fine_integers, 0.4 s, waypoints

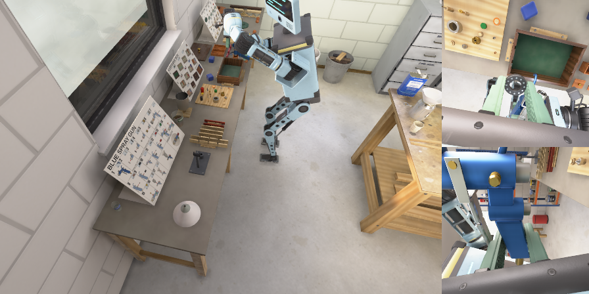R 360 -52 1046, -7 99 -8, 25 -5 -97, 28. L 492 -26 1146, 0 0 -100, -5 -100 0, 30. Base. Camera 255 1608 2079, 10 -60 -79, -98 -18 1
35966,-5246,104592,-16265,-2642,-1351,2839,49228,-2596,114635,-31403,760,-78,3004,0,0,0

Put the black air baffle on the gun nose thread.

35921,-5238,104594,-16261,-2675,-1394,23,46199,-6632,119538,-31469,-927,-43,2433,-19,23,-5
